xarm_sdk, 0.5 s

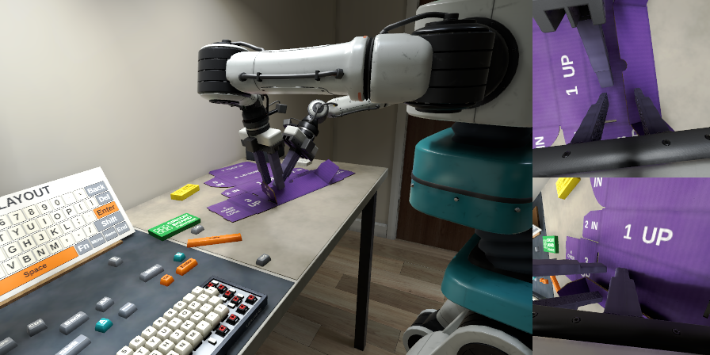R 553 25 16, 6 66 -75, -2 -75 -66, 0. L 532 64 36, -2 -27 -96, -100 6 0, 47. Base. Camera -109 683 367, 69 -64 -33, -69 -72 -4
right.set_servo_cartesian([553.0, 24.7, 16.4, -138.5, -1.6, -3.0])
right.set_gripper_position(0)
left.set_servo_cartesian([531.7, 64.3, 36.3, 179.9, -15.6, -93.2])
left.set_gripper_position(311)
base.move(0.0, 0.0, 0.0)

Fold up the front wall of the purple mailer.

right.set_servo_cartesian([547.5, 23.5, 0.7, -139.9, -0.2, -2.5])
left.set_servo_cartesian([515.3, 68.8, 45.7, 181.2, -16.9, -93.5])
left.set_gripper_position(264)
